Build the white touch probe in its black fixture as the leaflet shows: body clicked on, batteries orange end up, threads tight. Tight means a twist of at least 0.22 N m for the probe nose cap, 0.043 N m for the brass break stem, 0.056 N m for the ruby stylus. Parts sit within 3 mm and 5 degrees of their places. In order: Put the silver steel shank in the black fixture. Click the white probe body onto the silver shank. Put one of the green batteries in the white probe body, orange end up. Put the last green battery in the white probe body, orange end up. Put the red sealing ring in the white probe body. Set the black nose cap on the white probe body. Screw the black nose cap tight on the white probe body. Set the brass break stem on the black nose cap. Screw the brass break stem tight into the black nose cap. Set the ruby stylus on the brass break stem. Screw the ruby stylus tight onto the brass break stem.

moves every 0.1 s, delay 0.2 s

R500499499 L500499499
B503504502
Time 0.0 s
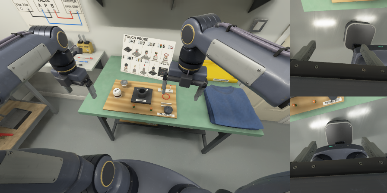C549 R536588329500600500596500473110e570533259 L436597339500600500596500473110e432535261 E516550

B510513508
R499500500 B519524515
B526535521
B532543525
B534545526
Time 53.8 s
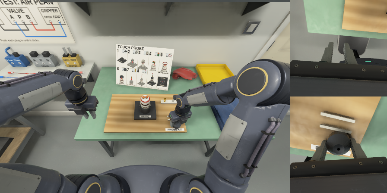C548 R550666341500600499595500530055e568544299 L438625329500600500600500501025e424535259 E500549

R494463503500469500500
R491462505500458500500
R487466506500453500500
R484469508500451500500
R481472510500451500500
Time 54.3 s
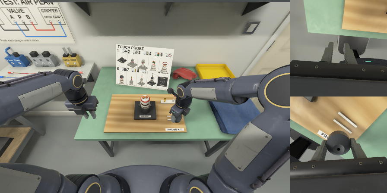C548 R547648343499600500569500573055e573539289 L438625329500600500600500501025e424535259 E500549

R478474511500451500500
R476476513500451500500
R475480514500451500500
R473482514500450500500
R472482514500450500500
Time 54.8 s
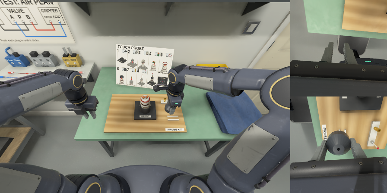C548 R535634349500600500484500599055e574540289 L438625329500600500600500501025e424535259 E500549

R472482514500451500500
R472483515501451500500
R473484514501451501500
R472485515500450501500
R472488515500451500500
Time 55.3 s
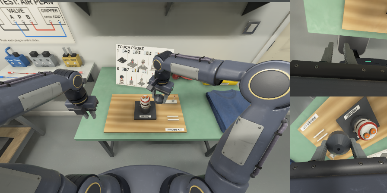C548 R520625357500600500411500545055e570545300 L438625329500600500600500501025e424535259 E500549

R470496516500450500500
R471505515501452500500
R479517511501464500500
R489524505500478501500
R496521501500489501500
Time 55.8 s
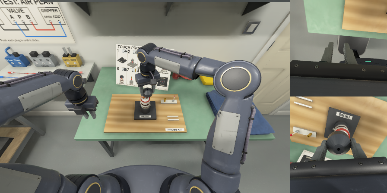C548 R505623366501600500409501459055e563553313 L438626329500600500600500501025e424535259 E500549

R500513500
R501505499
hold
hold
hold
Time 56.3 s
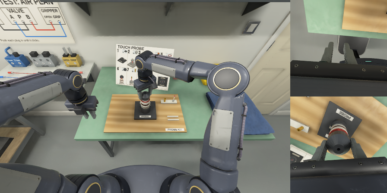C548 R503631367500600500415500447055e562558317 L438625329500600500600500501025e424535259 E500549

R501500499
R500501499
R500502499
R501503499
R501504499
R501504499
hold
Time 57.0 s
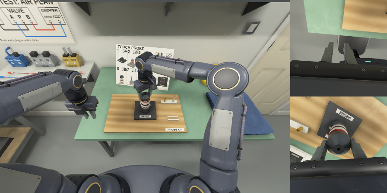C548 R503633367500600500415500447055e562558317 L438625329500600500600500501025e424535259 E500549

hold
R500500499500523500500
R500500499500546500500
R500500499500555499500
R500500499500557500500
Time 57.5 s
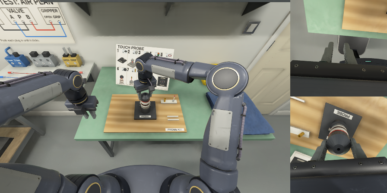C548 R503634367500600500405500468055e561558317 L438625329500600500600500501025e424535259 E500549

R500500499500555500500
R500499499500556500500
R500499499500555500500
R500499499500557500500
R500499499500557500500
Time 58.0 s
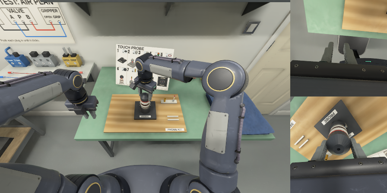C548 R503634367500600500424500565055e556553313 L438625329500600500600500501025e424535259 E500549

R500499500500556500500
R499499500500556500500
R499499500500556500500
R500499500501556500500
R500499500501556500500
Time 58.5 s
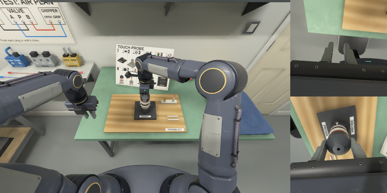C548 R503634367500600499520501598055e550550310 L438625329500600500600500501025e424535259 E500549

R500499500501557500500
R500499500501556500500
R500499500501555501500
R500499500501556500500
R500499500501555500500e482497492
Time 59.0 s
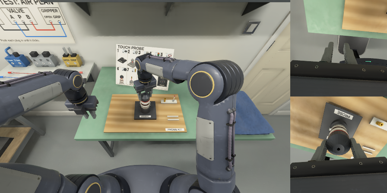C548 R503634367500600499595500532055e543547306 L438625329500600500600500501025e424535259 E500549

R500499500501556500500
R500499500501556500500
R501499501501557500500
R501499500501555500500
R501499500501556500500
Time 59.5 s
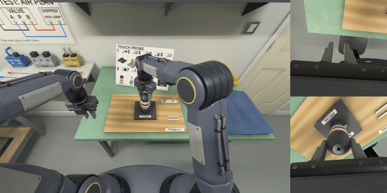C548 R503634367500600500575499434055e535546301 L438626329500600500600500501025e424535259 E500549

R501499500501556500500
R501499500501556500500
R501499500501555500500
R501499500501555500500
R501499499501556500500
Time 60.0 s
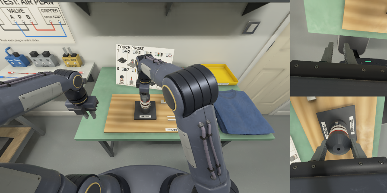C548 R503634367500600500480500402055e526547298 L438626329500600500600500501025e424535259 E500549

R501499499501552500500
R501499499500533500500
R501499499500512500500
hold
hold
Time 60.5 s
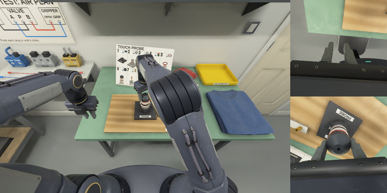C548 R503634367500600500415500447055e518549295 L438626329500600500600500501025e424535259 E500549

R501499499500499500514
R501499499500500500511
hold
hold
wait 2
R501499499500495500500
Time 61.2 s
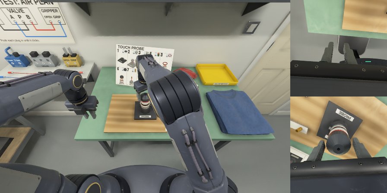C548 R503634367500600500415500447066e518549295 L438626329500600500600500501025e424535259 E500549

R501499499500475500500
R501499499500453500500
R501499499500442500500
R501499499500440500500
R501499499500440501500
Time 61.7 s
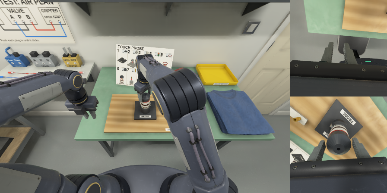C548 R503634367500600500439500420066e521548296 L438626329500600500600500501025e424535259 E500549

R501500498500440501500
R501500498500441500500
R501499499500441500500
R501499499500440500500
R501499499500440500500
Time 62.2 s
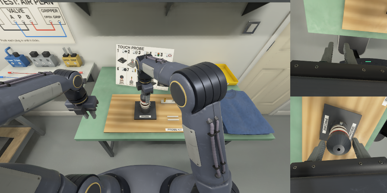C548 R503634367500600500545500411066e531546300 L438626329500600500600500501025e424535259 E500549

R501499499500441500500
R501499499500440501500
R501500498500441500500
R501500498500440500500
R501499499500440500500
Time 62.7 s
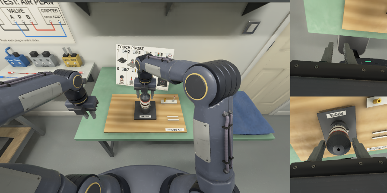C548 R503634367500600500600500502066e541547304 L438626329500600500600500501025e424535259 E500549

R501499500500440500500
R501499499500440500500
R501500498500440500500
R501500498500440500500
R501500499500440500500
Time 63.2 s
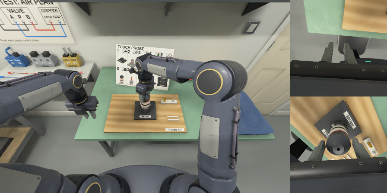C548 R503634367500600500542500591066e548549308 L438626329500600500600500501025e424535259 E500549

R501499499500440500500
R501499499500441500500
R500499499500441500500
R500500499500440500500
R500500499500440500500
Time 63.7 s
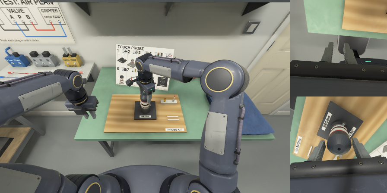C548 R503634367500600500436500577066e555552312 L438626329500600500600500501025e424535259 E500549

R501499499500440500500
R501499499500440501500
R501500499500444501460
R501500499500464500460
R501499499500487500460
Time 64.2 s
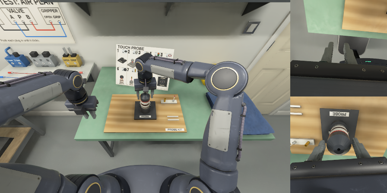C548 R503634367500600500403500476066e561557317 L438626329500600500600500501025e424535259 E500549

R500499499500498500460
R501499499500500500490
R501499499500501500490
R501499499500501500490
hold
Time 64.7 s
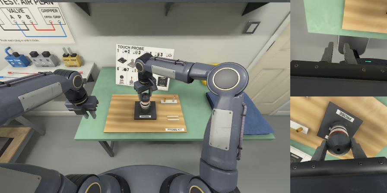C548 R503634367501600500416500446055e562559318 L438626329500600500600500501025e424535259 E500549

hold
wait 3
R501499499500523500500
R501499499500546500500
R501499499500555500500
R501499499500556500500
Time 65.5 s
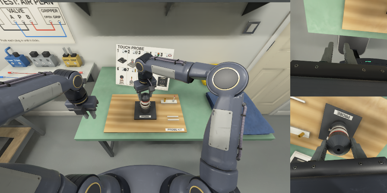C548 R503634367500600500405500468055e561558317 L438626329500600500600500501025e424535259 E500549

R501500499500557500500
R501500499500557499500
R501500499500556499500
R502500499500555500500
R502500499500556500500
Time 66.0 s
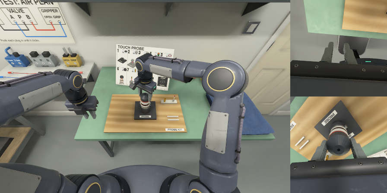C548 R503634367500600499425500566055e556553313 L438626329500600500600500501025e424535259 E500549

R502500499500557499500
R502500499500555499500
R502500498500557499500
R502500498500555499500
R502500498500556499500
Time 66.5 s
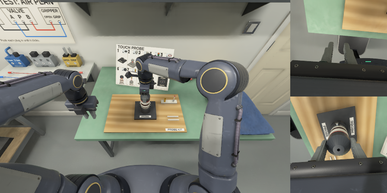C548 R503634367499600500519500598055e551550309 L438626329500600500600500501025e424535259 E500549

R502500498500555499500
R502500498500556500500e483496491
R502500498499556500500
R502500498499557499500
R501500498500556499500
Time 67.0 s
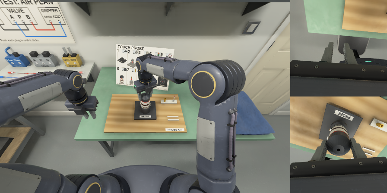C548 R503634367499600500595501532055e544547305 L438626329500600500600500501025e424535259 E500549

R501500497500556499500
R501500497500555500500
R501500498499555500500
R501500498499556500500
R501500498500556500500
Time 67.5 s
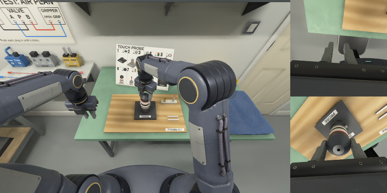C548 R503634367499600501575501434055e536546301 L438625329500600500600500501025e424535259 E500549

R501500498500556499500
R501500498499556500500
R501500498500557500500
R501500498500555500500
R501500499499555500500
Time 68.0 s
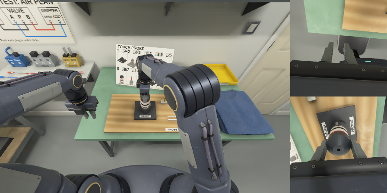C548 R503634367500600500480500402055e527546297 L438625329500600500600500501025e424535259 E500549

R501500499499553500500
R501500499500533500500
R501500499500511500500
R501500499
hold
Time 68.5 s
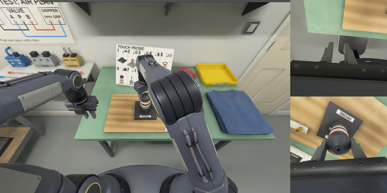C548 R503634367500600500415500447055e518548294 L438625329500600500600500501025e424535259 E500549

R501500499500500500514
R501500499500500500511
hold
hold
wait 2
R501499499500496500500
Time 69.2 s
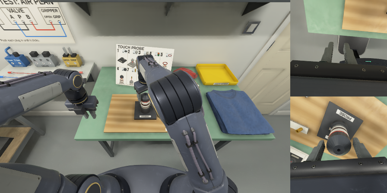C548 R503634367500600500415500447066e518548294 L438625329500600500600500501025e424535259 E500549

R501499499500475500500
R501499499500453500500
R501499499500443500500
R501499499500441500500
R501499499500440500500
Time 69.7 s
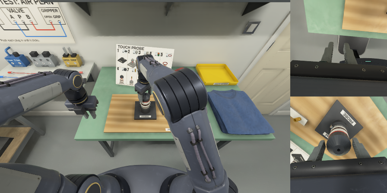C548 R503634367500600500440500420066e522547295 L438625329500600500600500501025e424535259 E500549

R501499499500440500500
R500500499500441500500
R500499499500441500500
R501499499499441500500
R501499499499440500500
